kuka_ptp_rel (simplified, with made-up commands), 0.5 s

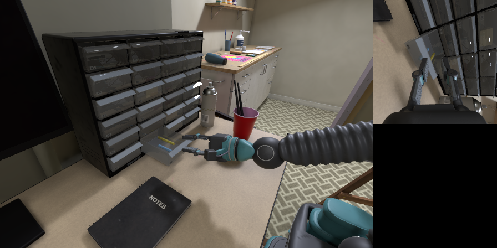R joints 77 -12 129 35 -14 -104, 145 -529 95, 7 -97 -25, -29 -26 92, 26. Torso joints 155. Camera 537 -273 432, -72 -49 -49, -57 82 2

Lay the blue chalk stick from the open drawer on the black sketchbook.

PTP_REL {A1 3.50, A2 0.37, A3 -7.80, A4 -10.26, A5 16.03, A6 23.09}
